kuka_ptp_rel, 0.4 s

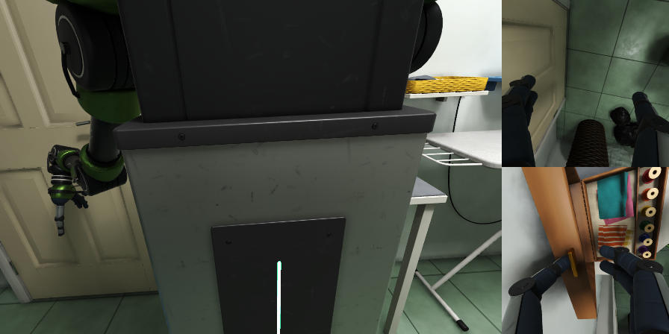R joints -7 42 109 -10 -97 -172, 680 -168 1059, 24 0 -97, -96 11 -24, 38, tips 0 -28 146, 12 27 147, -12 27 147. L joints 47 36 56 -28 -112 -48, 448 677 703, 11 10 -99, -99 -3 -12, 126, tips 0 75 145, 12 -74 147, -12 -74 147. Torso joints 494. Base. Camera -350 34 1200, 92 -5 -39, -7 -100 -4

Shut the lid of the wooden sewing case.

R: PTP_REL {A1 -0.12, A2 -0.86, A3 1.61, A4 -0.26, A5 0.08, A6 0.68}
R: GRIP(26.6)
R: SET_thumb({thumb_x 0.0, thumb_y 5.1, thumb_z -0.9})
R: SET_index({index_x 0.0, index_y -4.2, index_z -0.8})
R: SET_middle({middle_x 0.0, middle_y -4.2, middle_z -0.8})
